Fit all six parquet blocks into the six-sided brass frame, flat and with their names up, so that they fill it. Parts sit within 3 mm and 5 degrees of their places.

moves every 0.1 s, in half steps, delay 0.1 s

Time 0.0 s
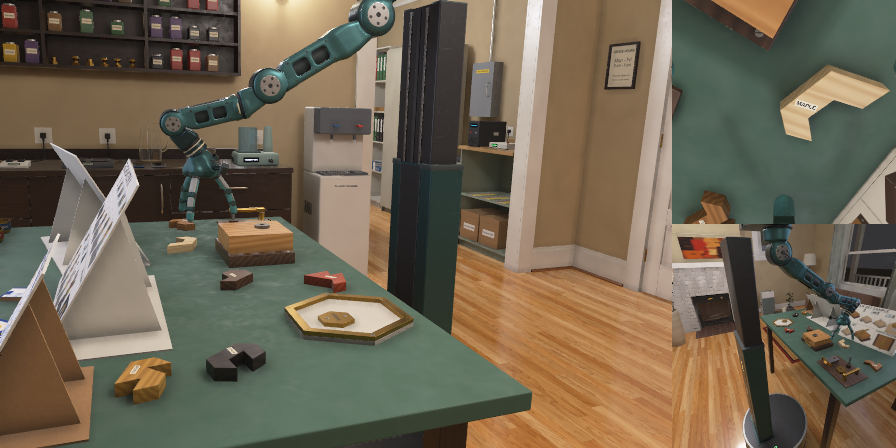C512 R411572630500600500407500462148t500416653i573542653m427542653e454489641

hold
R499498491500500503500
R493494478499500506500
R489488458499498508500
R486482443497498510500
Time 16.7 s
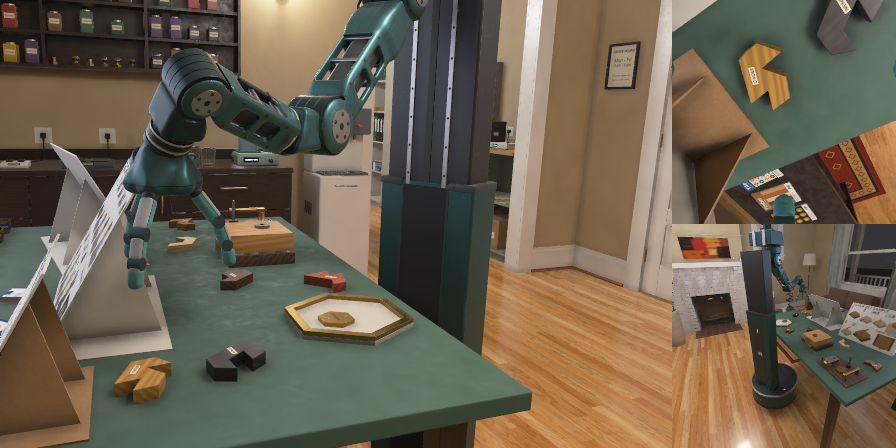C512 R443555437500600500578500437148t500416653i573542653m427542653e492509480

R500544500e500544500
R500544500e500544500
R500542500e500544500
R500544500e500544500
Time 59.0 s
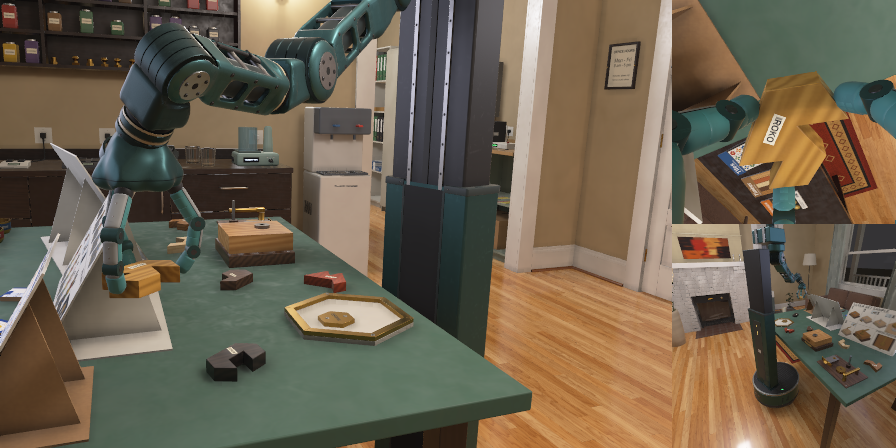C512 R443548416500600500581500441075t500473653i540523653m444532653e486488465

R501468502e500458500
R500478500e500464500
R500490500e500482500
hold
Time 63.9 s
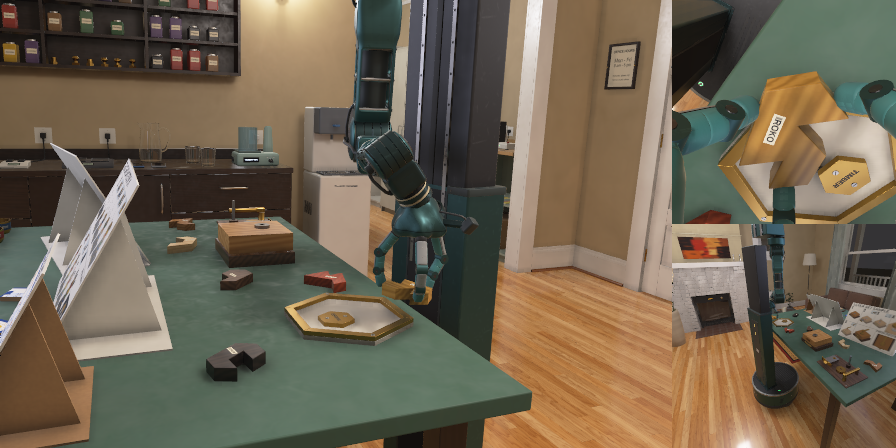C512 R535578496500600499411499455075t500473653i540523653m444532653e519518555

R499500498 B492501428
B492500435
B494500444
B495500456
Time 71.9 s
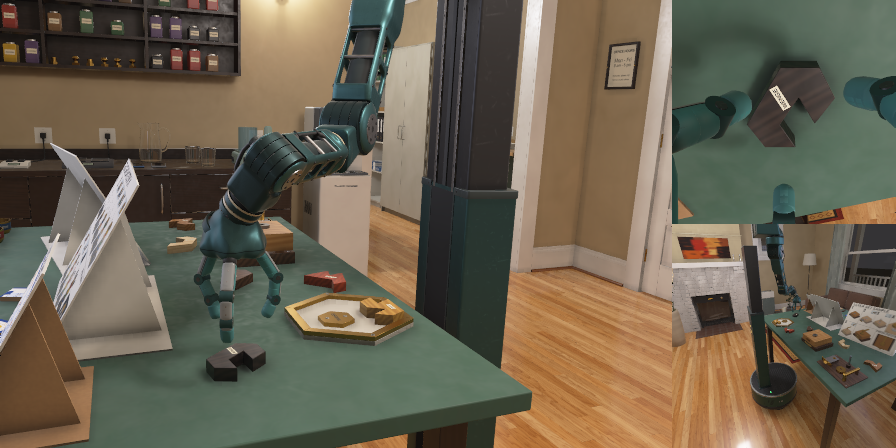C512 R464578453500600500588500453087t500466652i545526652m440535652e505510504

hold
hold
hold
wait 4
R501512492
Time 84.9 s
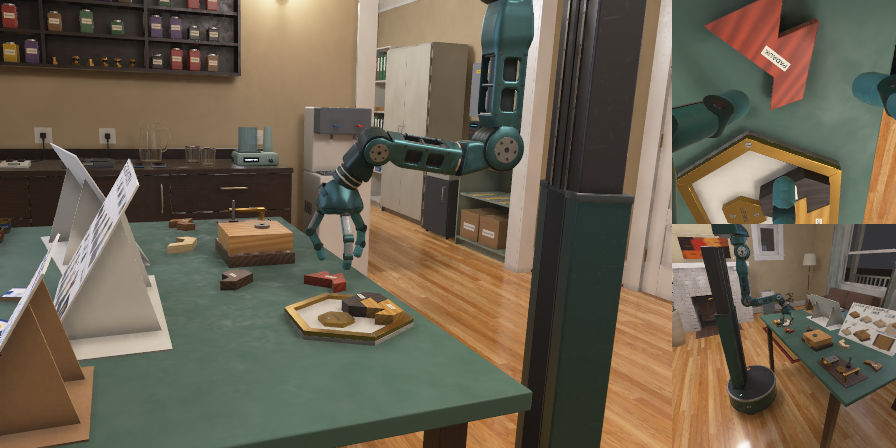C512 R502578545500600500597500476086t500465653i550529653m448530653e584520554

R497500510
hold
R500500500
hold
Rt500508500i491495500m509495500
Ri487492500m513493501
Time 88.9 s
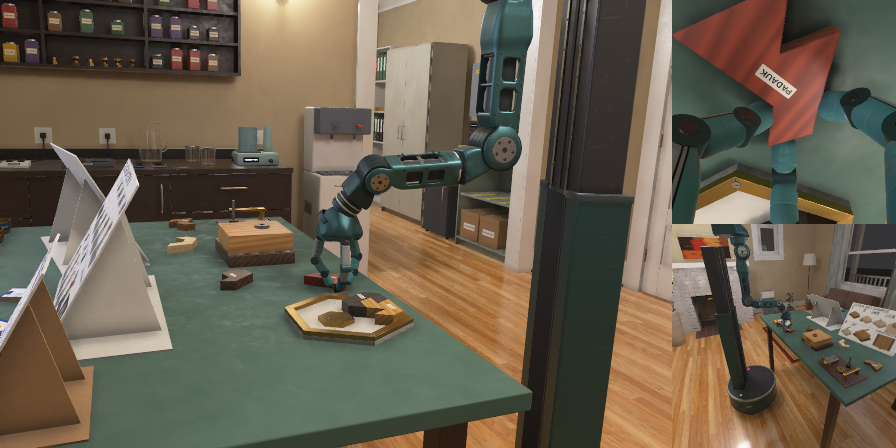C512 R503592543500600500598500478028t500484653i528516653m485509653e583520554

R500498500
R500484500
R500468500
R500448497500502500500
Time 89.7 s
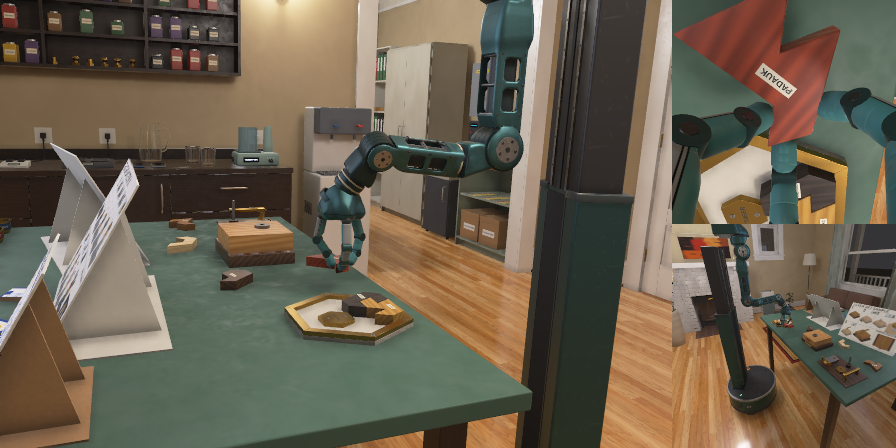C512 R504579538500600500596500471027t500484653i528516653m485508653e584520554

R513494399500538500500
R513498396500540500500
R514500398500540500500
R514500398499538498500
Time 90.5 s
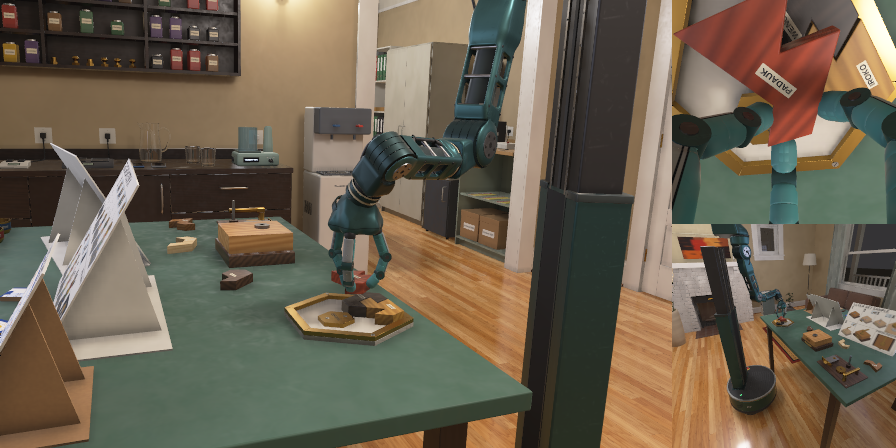C512 R510578497499600501567501426027t500484653i528516653m485508653e566517536

R513502416500532500500
R510512436499524498500
R505520456499516498500
R503522478499510498500
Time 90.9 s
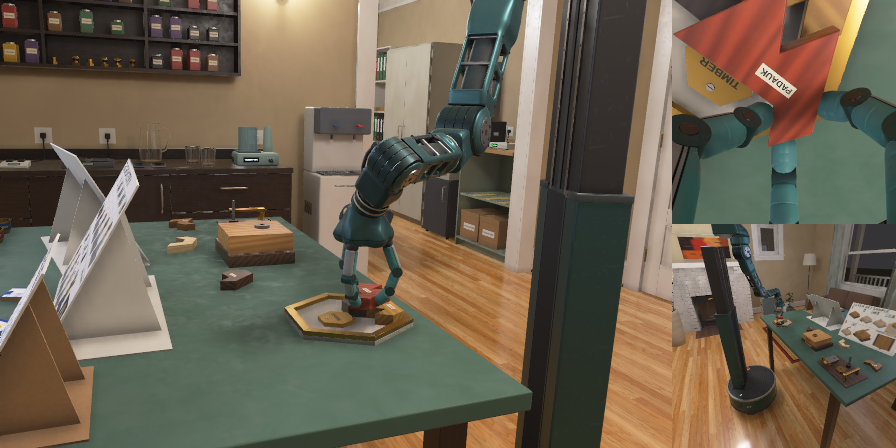C512 R512580481499600501551502414027t500484653i528516653m486508653e559511520

R500516490
R500510497
hold
hold
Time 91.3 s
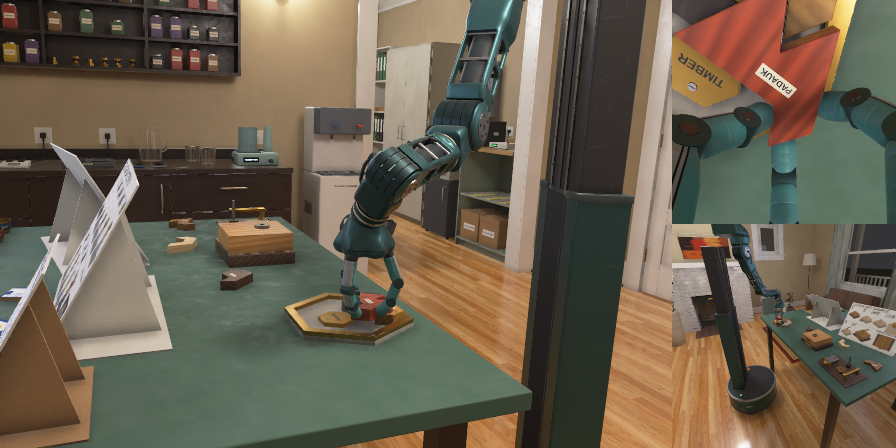C512 R512583479499600501548501412027t500484653i528516653m486508653e556508516

hold
R501504502503500500500
R500506500506500501500
R500506500
R499506498
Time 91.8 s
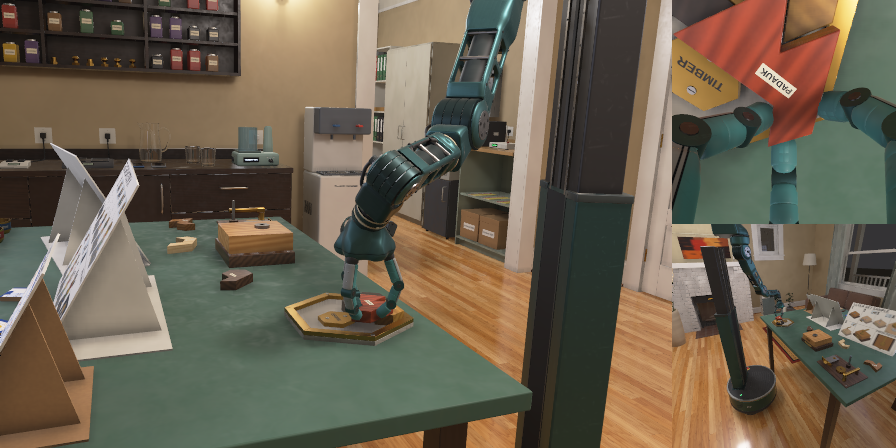C512 R512584479499600503548503412027t500484653i528516653m486508653e556508515

R500508500
R500508500
hold
hold
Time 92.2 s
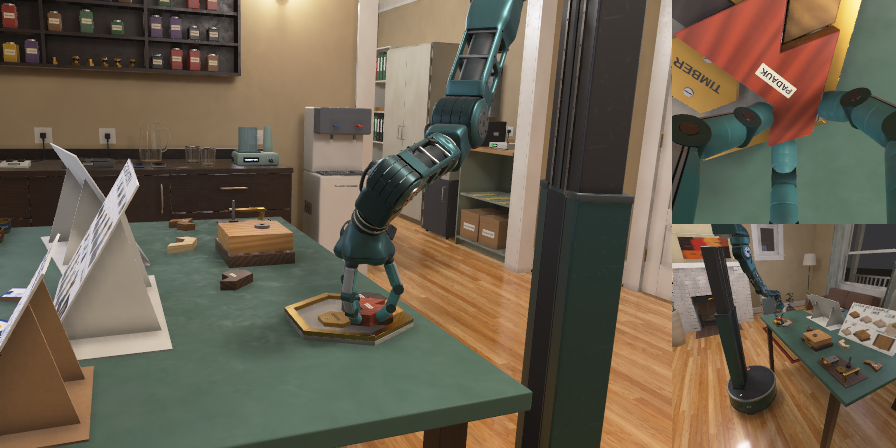C512 R512586479499600503548503412027t500484653i528516653m486508653e556507514

hold
R501506502
R501512502
R500514500
R500514500501500502500
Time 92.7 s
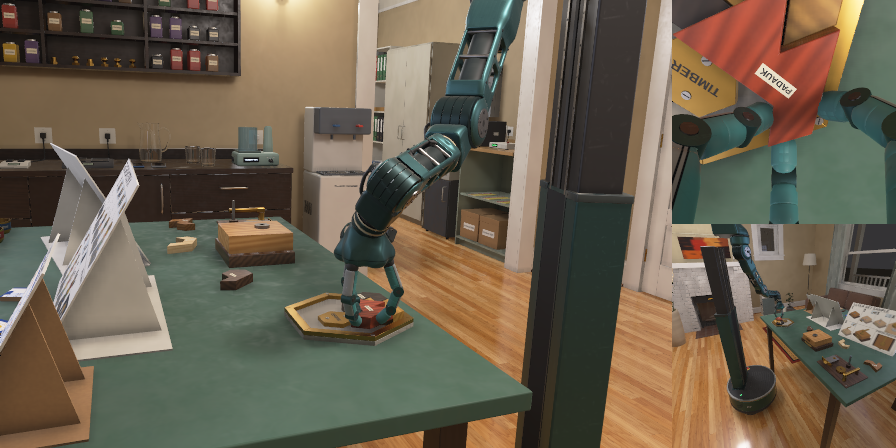C512 R512587479499600503548503412027t500484653i528516653m486508653e555507514

R500510500501498502500
R503504500
R502502499500498500500
hold
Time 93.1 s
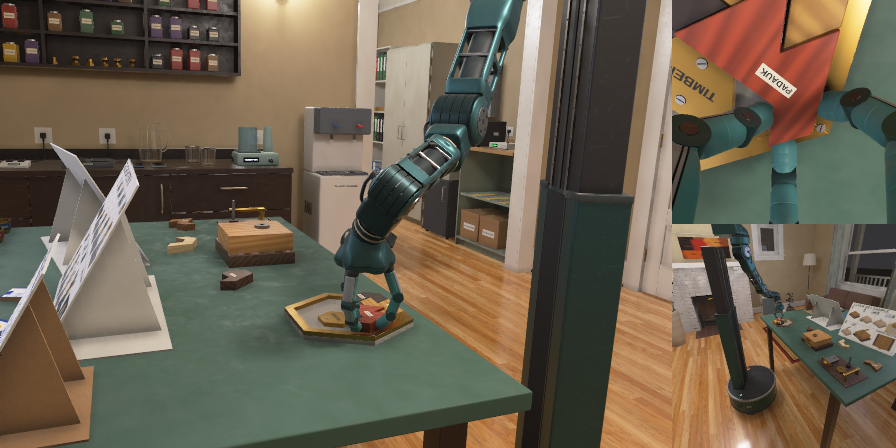C512 R513589479498600504549504413027t500484653i528516653m486508653e555506513

R500502500
hold
hold
hold
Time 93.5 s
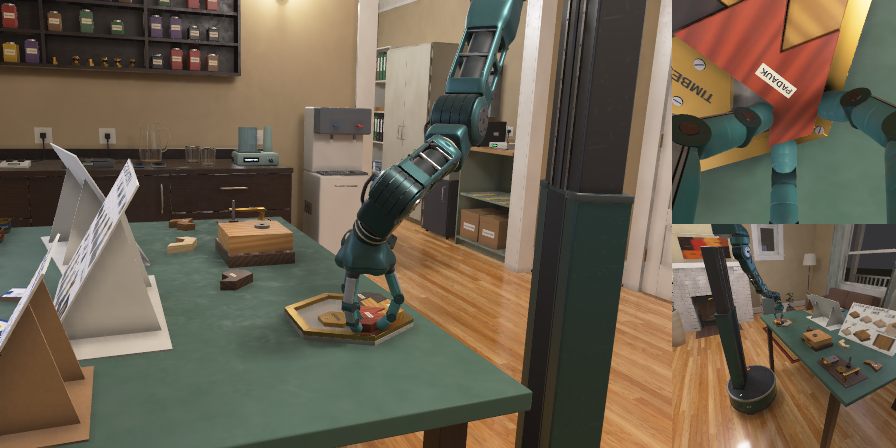C512 R513589479498600504549504413027t500484653i528516653m486508653e555506513

Rt500495499i505503500m496502500
hold
Rt500496499i505503500
Rt500496500i504502500m497502500
Rt500498501i501501500m499501500
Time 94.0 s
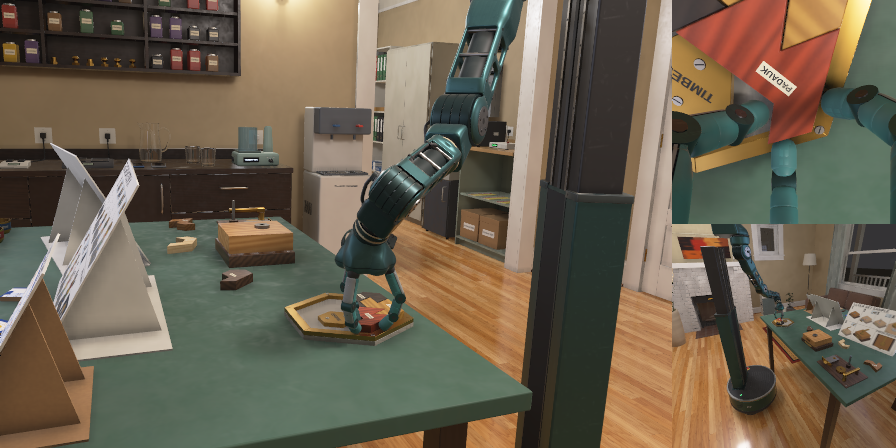C512 R513589479498600504549504413037t500479652i533519653m482510653e555506513

Rt500500501
hold
Rt500501500
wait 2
R500486500
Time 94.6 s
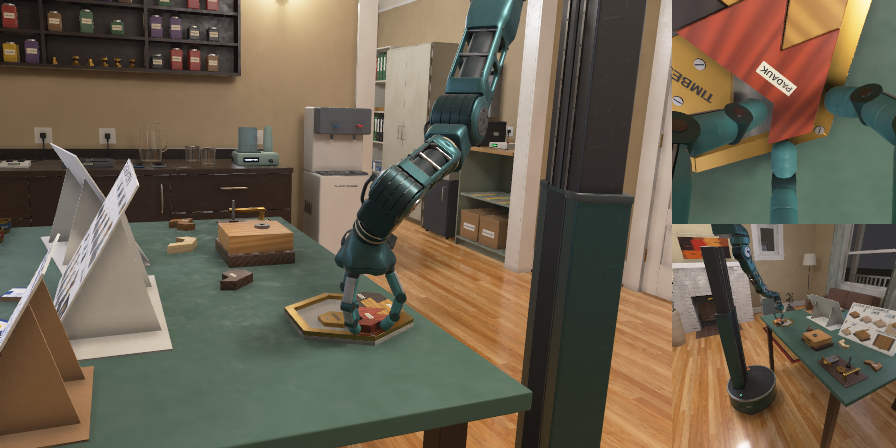C512 R513589479498600504549504413039t500478653i534520653m481511653e555506513

R500472500
R501454502
R504446509500496500500
R514444527499488498500
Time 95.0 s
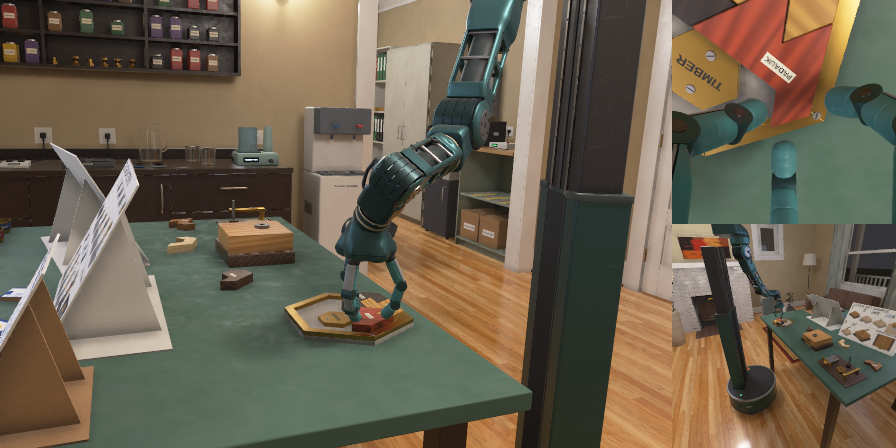C512 R513583479498600503550504413039t500478653i534520653m481511653e556507515

R527450547499480498500
R537458564499474498500
R544464574499468498500
R547466577499466498500
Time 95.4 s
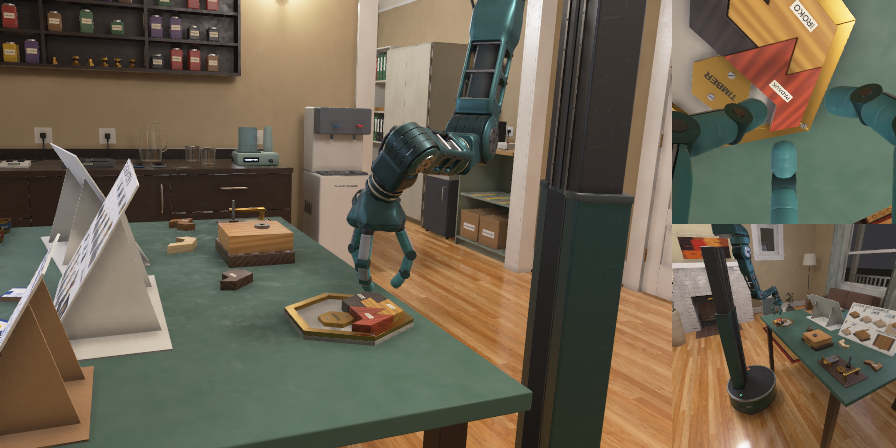C512 R520572491499600502564502423039t500478653i534520653m481511653e567517532

R546466576499466498500
R539468570499470498500
R534472564499472498500
R529478550500478497500
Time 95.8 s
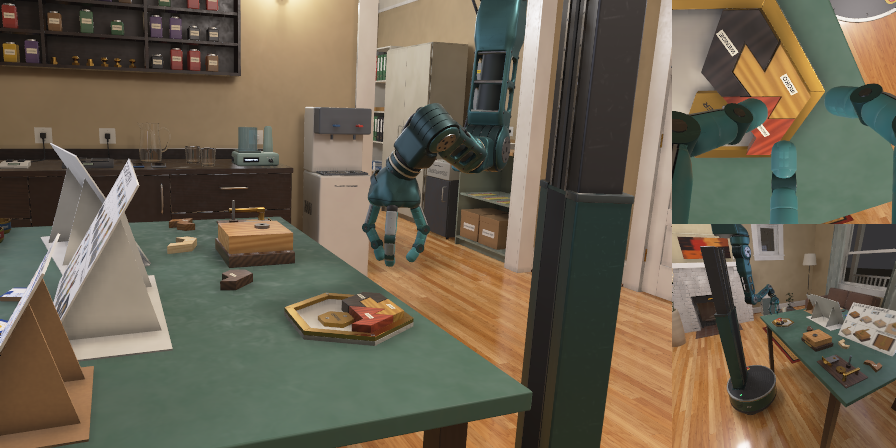C512 R527566504499600500578501437039t500478653i534520653m481511653e576520545

R523484538502482499500
R516490525500488500500
R509494516500492500500
R503496508
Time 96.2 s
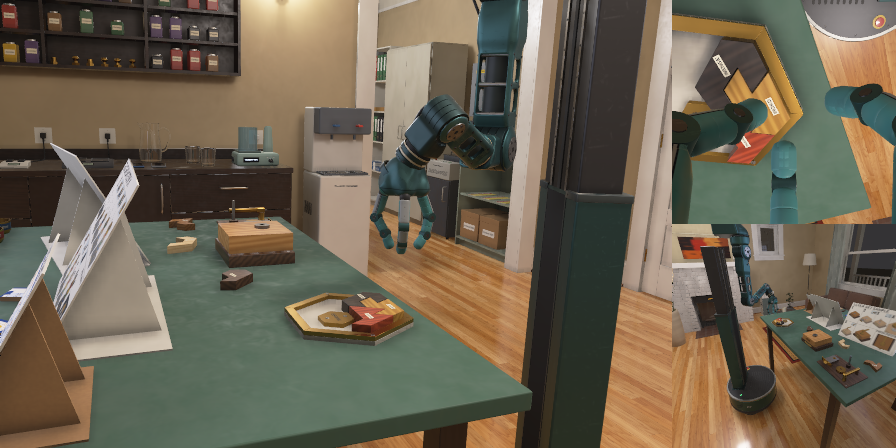C512 R531563511500600500585500447039t500478653i534520653m481511653e582520555

hold
R500500500
hold
B500500499
B500500491
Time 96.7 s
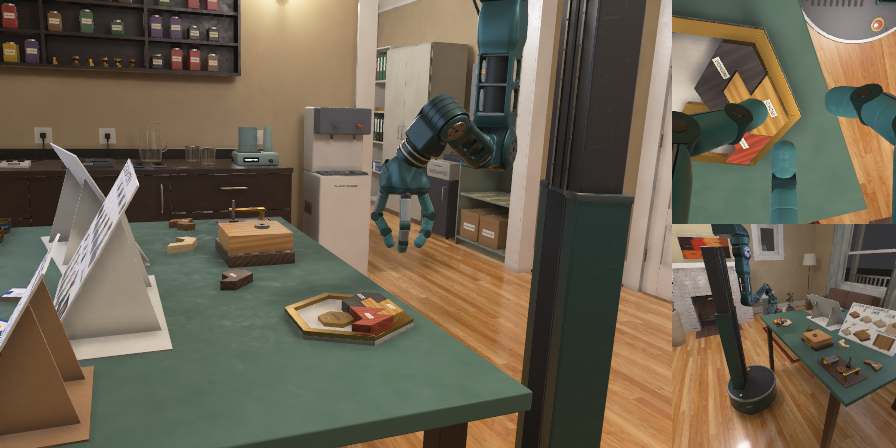C512 R532562512500600500585500447039t500478653i534520653m481511653e583520556

B500500477
B500500459
B500500444
R500500503 B500500433
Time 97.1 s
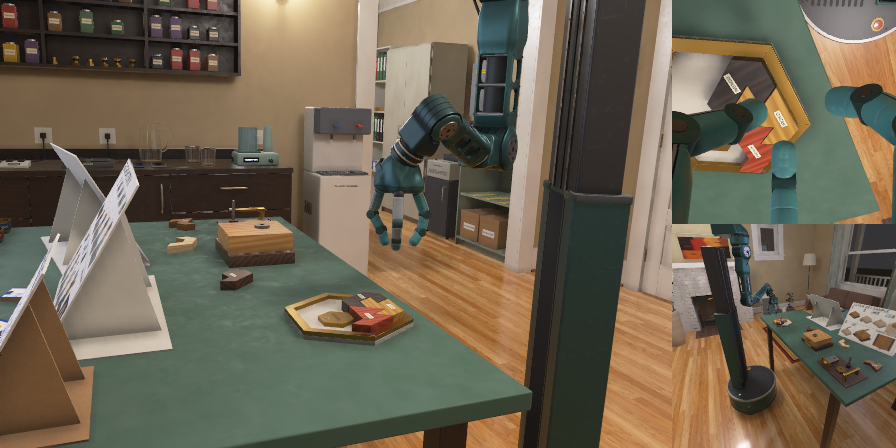C512 R528562519500600500579500439039t500478653i534520653m481511653e583520557

B500500428
B500500427
B500500432
B500500440
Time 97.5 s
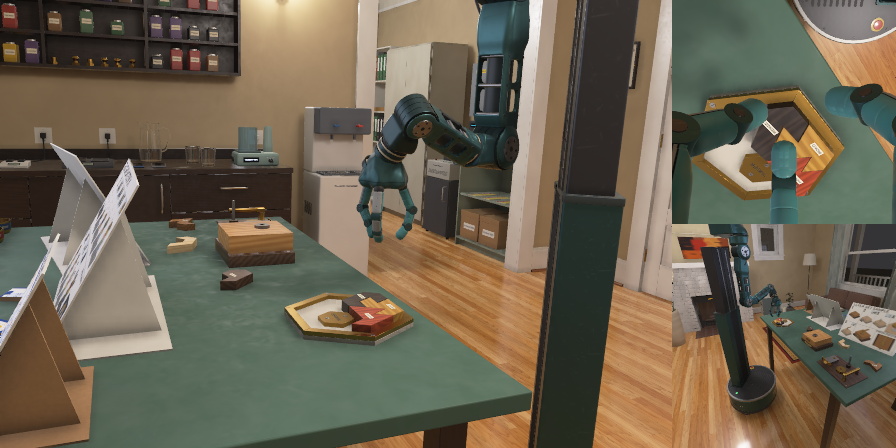C512 R523562533500600500567500426039t500478653i534520653m481511653e584520560

B500500454
B500500469
R499500498 B501500485
B507500489
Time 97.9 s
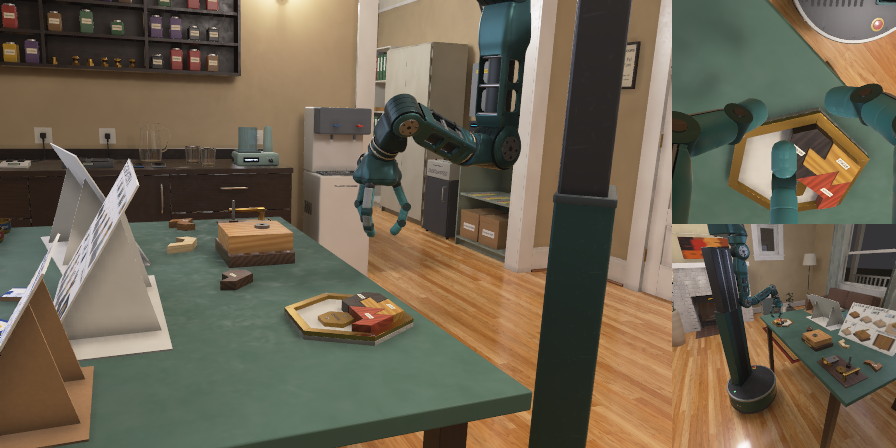C512 R521562543500600500558500418039t500478653i534520653m481511653e585520563

B519500479
B533499462
B545498447
B554497435
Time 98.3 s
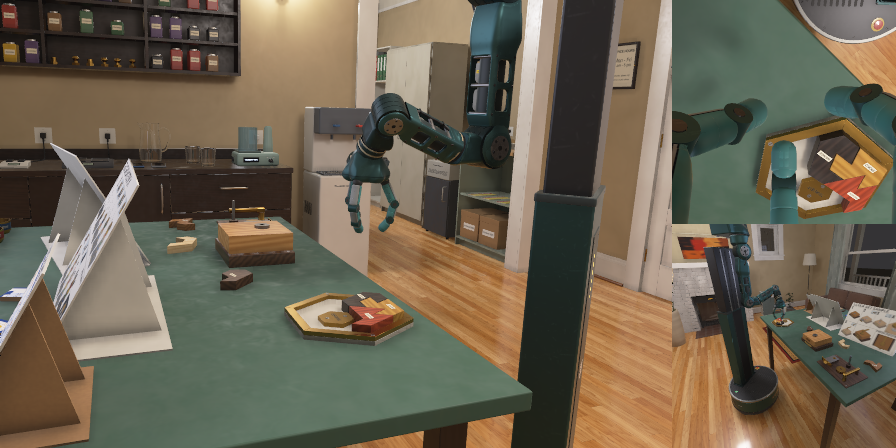C512 R513562551499600501551501414039t500478653i534520653m481511653e580520566

B561496428
R499500506 B564496425
B563496427
B557496432
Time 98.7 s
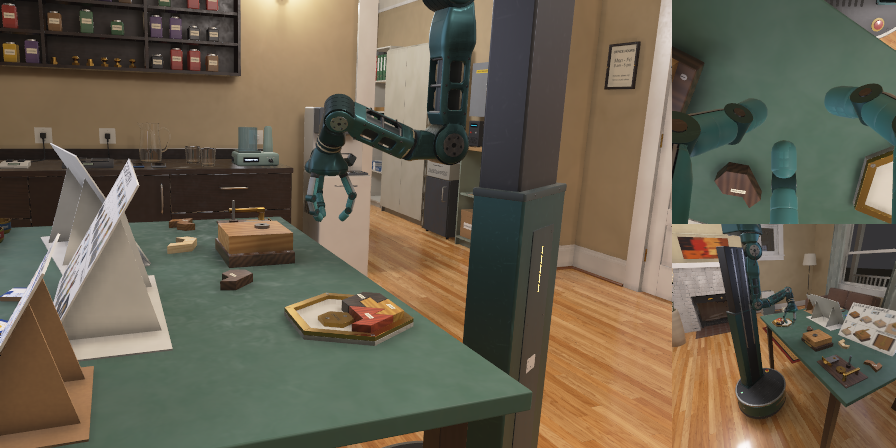C512 R493562583500600500533500406039t500478653i534520653m481511653e562520582

B550497441
B539498455
R504498495 B526499471
B512499486
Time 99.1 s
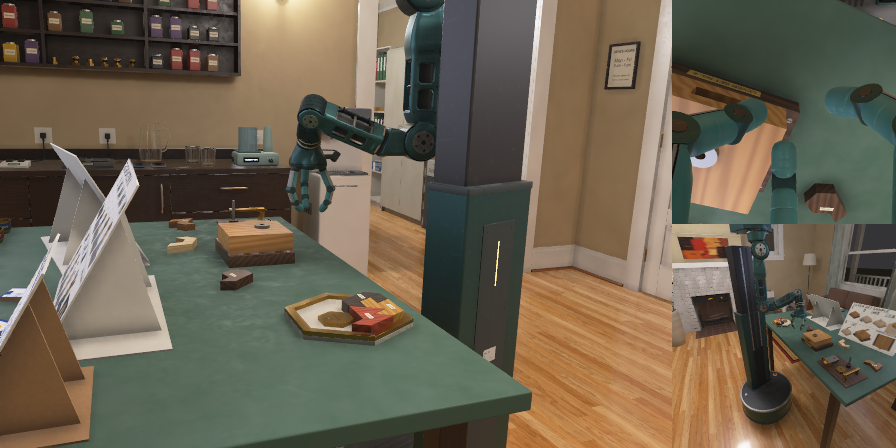C512 R482563610500600500518500402039t500478653i534520653m481511653e550520599

B505499502
R504498492 B505500514
B509500525
R497502502 B513500535
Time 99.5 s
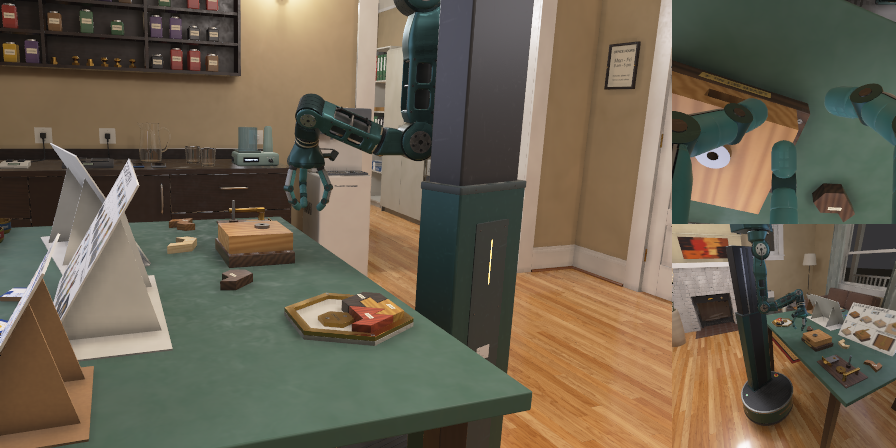C512 R481562610500600500519500402039t500478653i534520653m481511653e548520602

B518500544
R497502502 B522501554
R499500498 B525501563
B528501570
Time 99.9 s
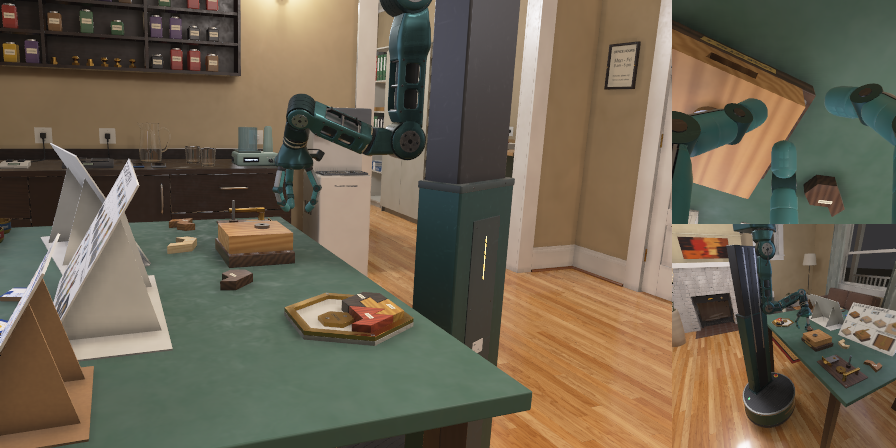C512 R473562606500600500531500405039t500478653i534520653m481511653e541520606

B530502575
B532502582
B534503585
B535503587
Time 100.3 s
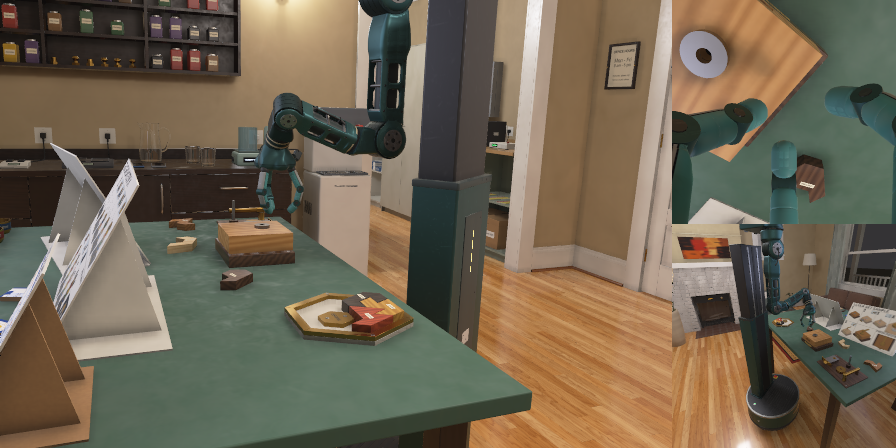C512 R462562596500600500551500414039t500478653i534520653m481511653e529520611

R499500498 B535503588
B535503587
B534503585
B533503582
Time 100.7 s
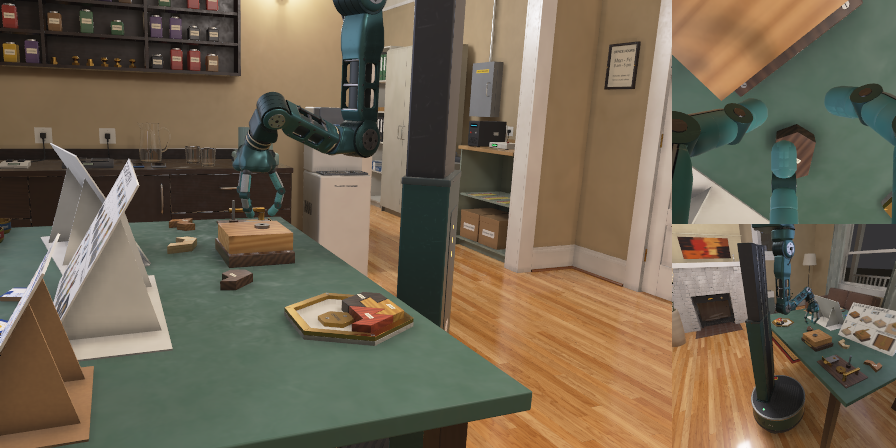C512 R452562582500600500570500429039t500478653i534520653m481511653e514520613

B531503576
B529502569
B526502562
B523502555
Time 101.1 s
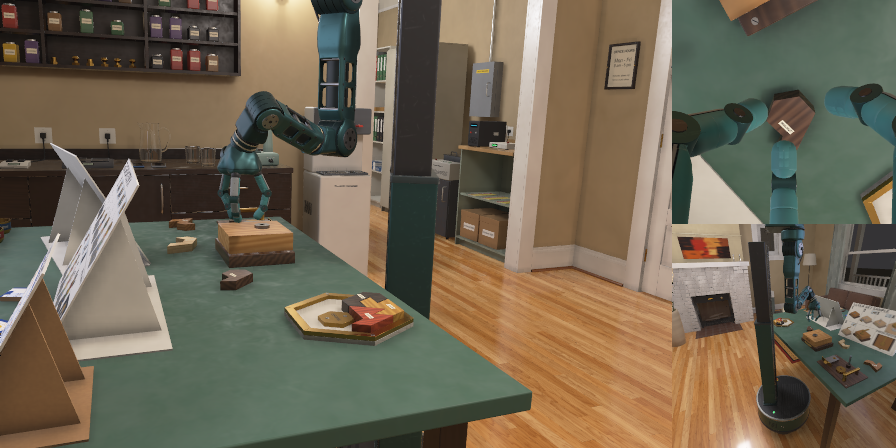C512 R446562568500600500584500445039t500478653i534520653m481511653e500520611

B519501546
R501500502 B515501535
B511501526
B507501516
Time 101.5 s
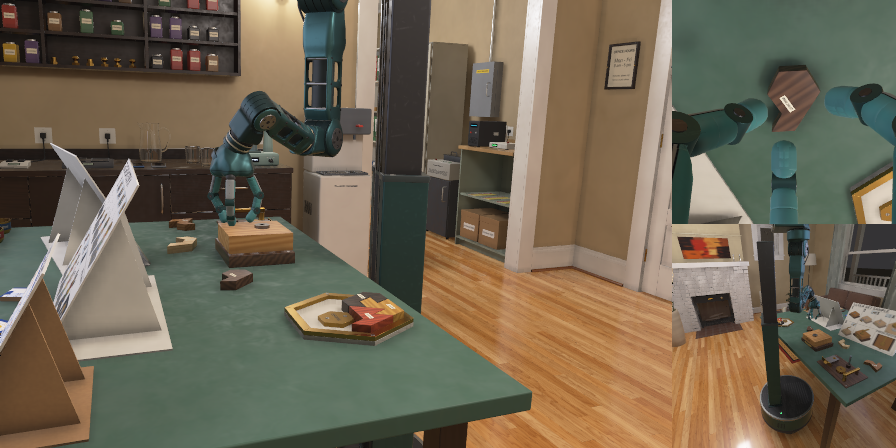C512 R444562560500600500590500456039t500478653i534520653m481511653e491520609

R501498502
hold
hold
hold
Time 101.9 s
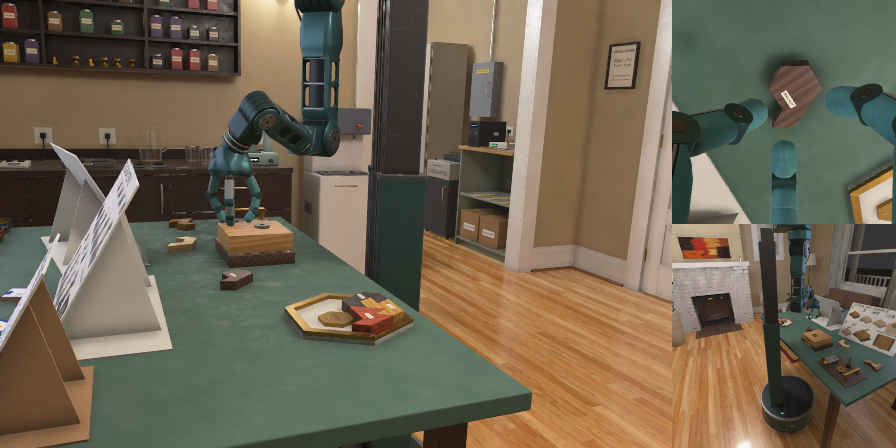C512 R444562559500600500591500458039t500478653i534520653m481511653e489520608

hold
hold
R499514498 B500500500
R502528496
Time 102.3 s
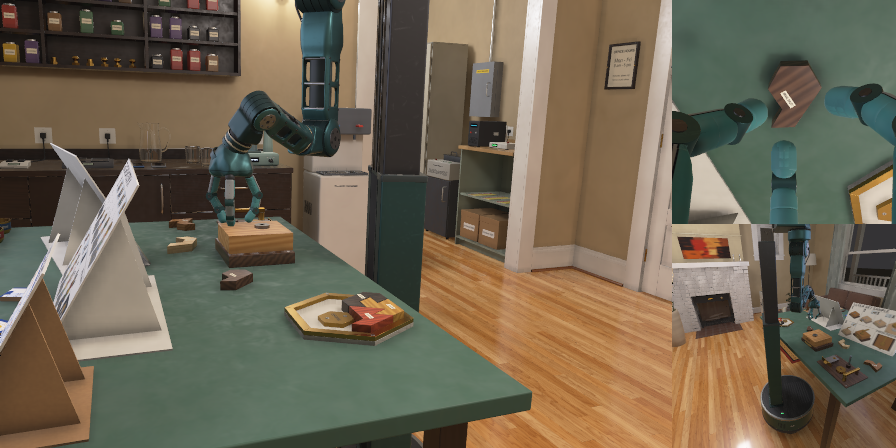C512 R444562559500600500591500458039t500478653i534520653m481511653e489520609

R504546495500498500500
R504554492
R502554493500498500500
R502544493500498500500
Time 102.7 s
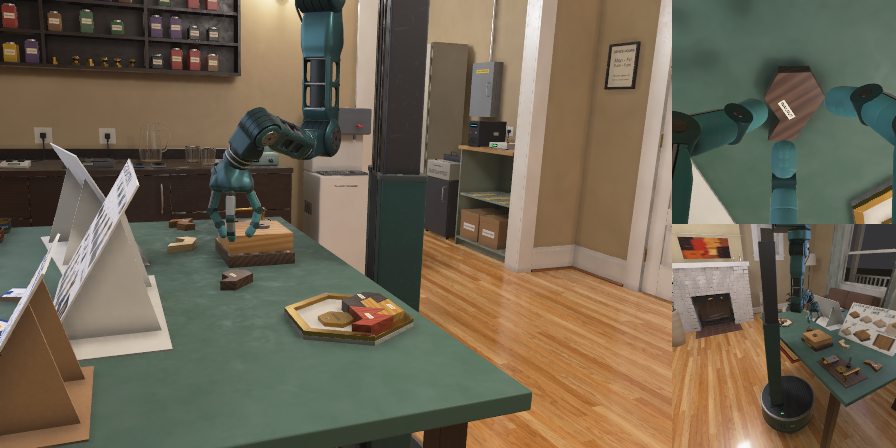C512 R445572558500600500591500458039t500478653i534520653m481511653e490520609

R502532496
R500520497
hold
R500502500
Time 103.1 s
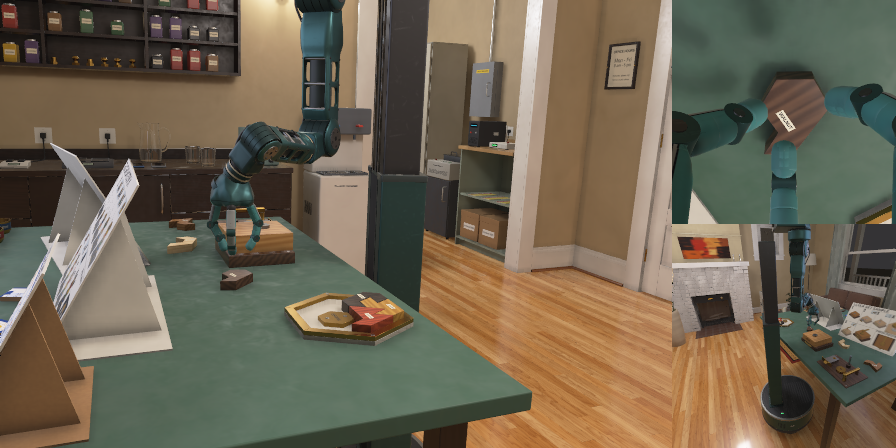C512 R445578557500600500591500459039t500478653i534520653m481511653e490520609

hold
hold
Rt500489499i511507500m493504499
Rm486508503
Rt500488500i510506500m486508504
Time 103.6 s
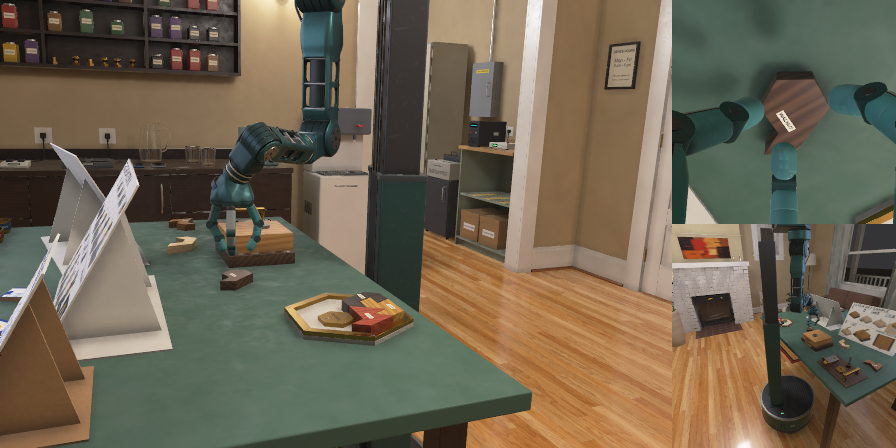C512 R445578557500600500591500459049t500472652i539523653m478513652e490520609

Rm486508503
Rm486508502
Rm486508501
Rm487508500
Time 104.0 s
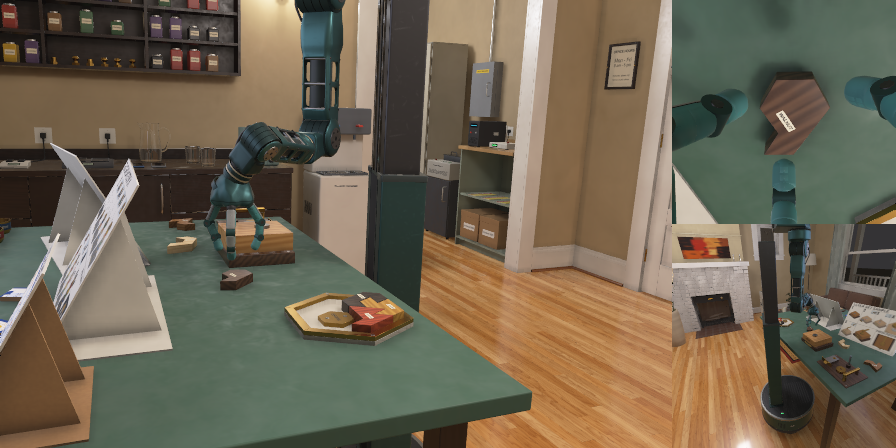C512 R445578557500600500591500459074t500464653i546527653m459523657e490520609

Rm489506499
Rm490506498
Rm491505497
Rm491505497
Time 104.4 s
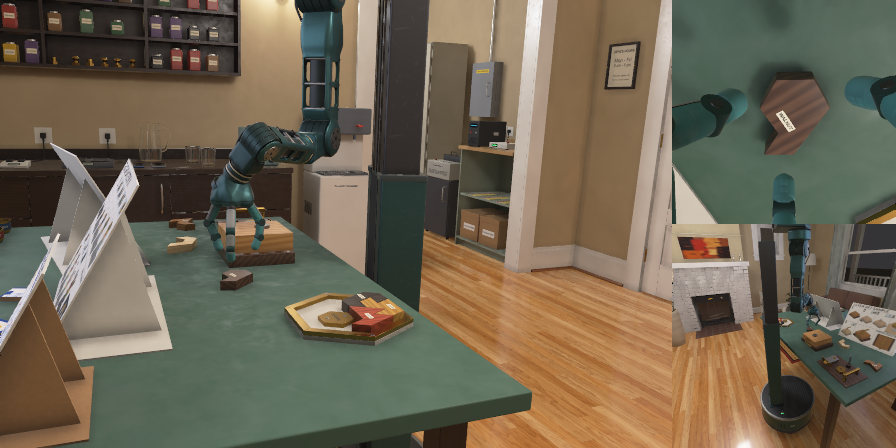C512 R445578557500600500591500459085t500464653i546527653m446531656e490520609

Rm492504497
R502502499m496503499
R501512492500498500500m497501499
R501526484
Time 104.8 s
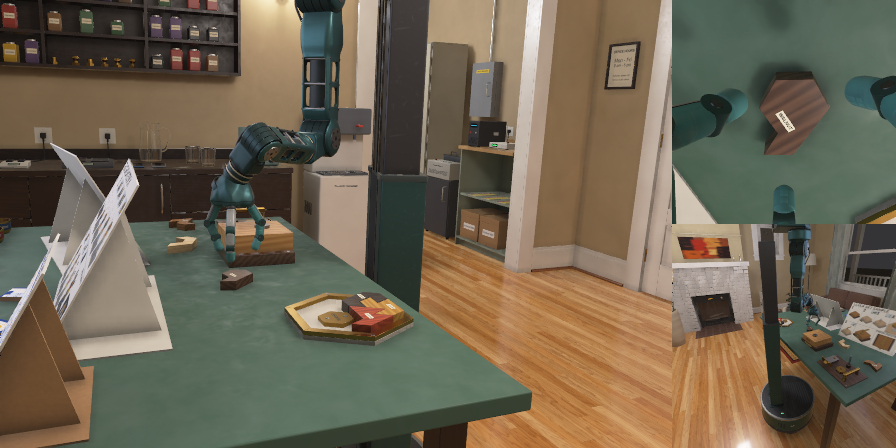C512 R445579556500600500591500460091t500464653i546527653m438536653e489520609

R500540480
R501548482
R500544490
R500536497
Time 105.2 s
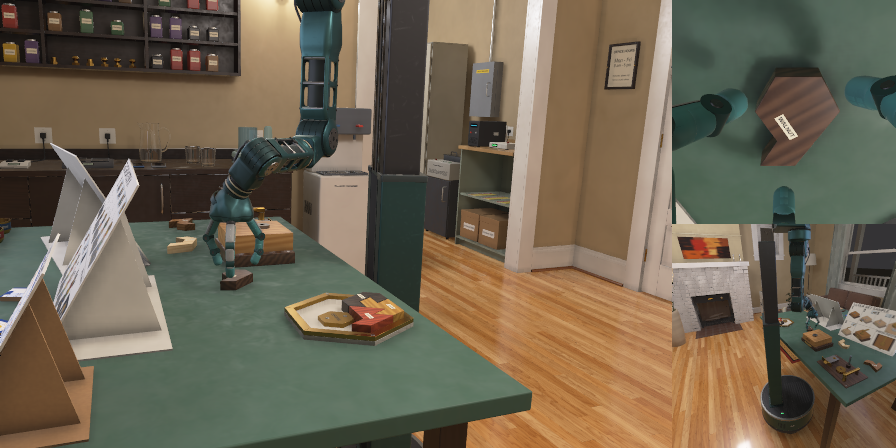C512 R445587553500600501592500460092t500464653i546527653m437536653e488520606

R501526502
R501516502
R500508500
hold
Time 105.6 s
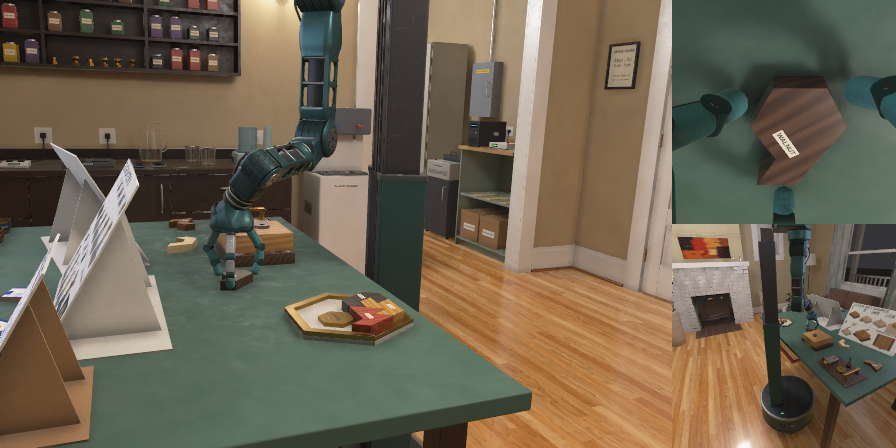C512 R445592553500600500592500460092t500464653i546527653m437536653e488520605

hold
hold
Rt500504501i494497500m505497501
hold
Rt500505501i494497500
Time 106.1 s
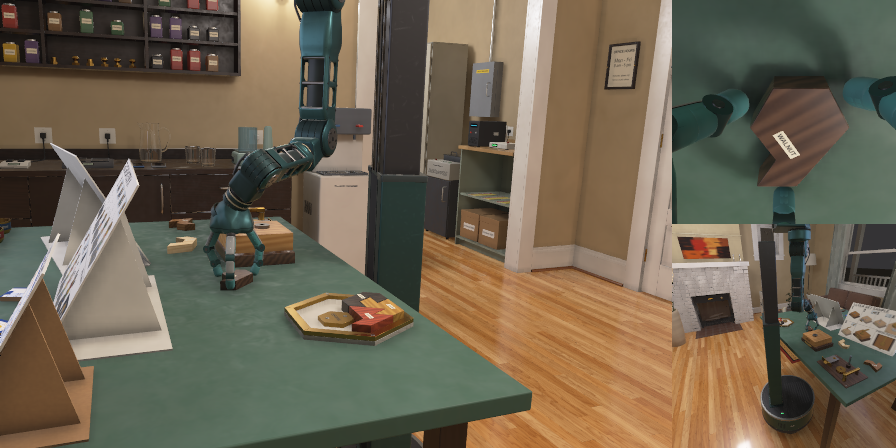C512 R445592553500600500592500460084t500467653i542524653m440535653e488520605

Rt500506499i496498500m503498500
Rt500507499
Rm502499500
Rt500504500m502499500
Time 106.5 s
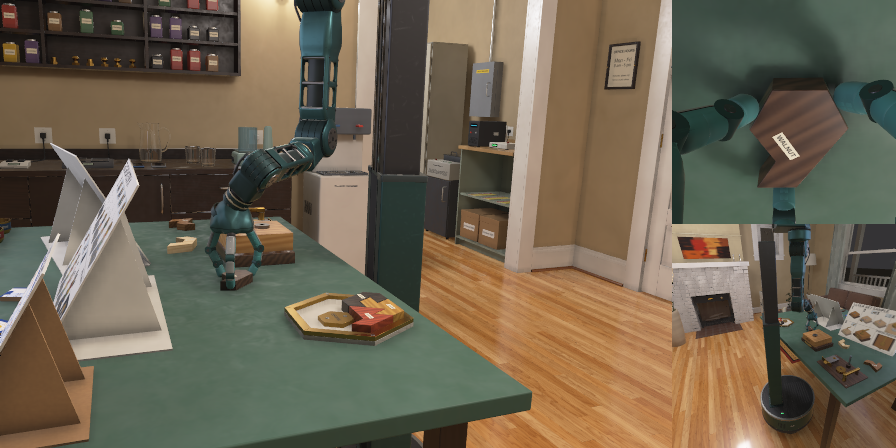C512 R445592553500600500592500460076t500472653i540523653m443533653e488520605

Rt500505499i498499499
Rt500506498i497498499
Rt500506497i496498499m502499500
Rt500506497i495497499m503498500
